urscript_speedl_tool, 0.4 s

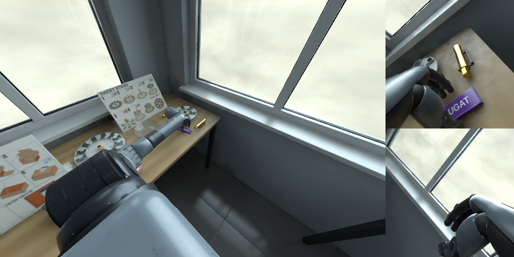R 520 310 116, 15 93 35, 31 -38 87, 30, tips 17 24 123, 26 70 125, 6 70 124, -15 70 121. L -55 648 676, 0 100 0, -47 0 -88, 54, tips 17 -12 124, 27 -82 125, 6 -82 124, -16 -83 121. Base. Head 42 44. Camera 1448, 0 69 72, 100 0 0

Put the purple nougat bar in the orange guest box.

speedl(in_tool([0.000, 0.000, 0.000, 0.00, 0.00, 0.00]), a=5) # right
rq_move(176) # right
set_thumb([0.000, 0.000, 0.000]) # right
set_index([0.000, 0.000, 0.000]) # right
set_middle([0.000, 0.000, 0.000]) # right
set_ring([0.000, 0.000, 0.000]) # right
speedl(in_tool([0.000, 0.000, 0.009, 0.00, 0.00, 0.00]), a=5) # left
rq_move(112) # left
set_thumb([0.000, 0.000, 0.000]) # left
set_index([0.000, 0.000, 0.000]) # left
set_middle([0.000, 0.000, 0.000]) # left
set_ring([0.000, 0.000, 0.000]) # left
set_base([0.000, 0.000, 0.000])
set_head([0.00, 0.00])
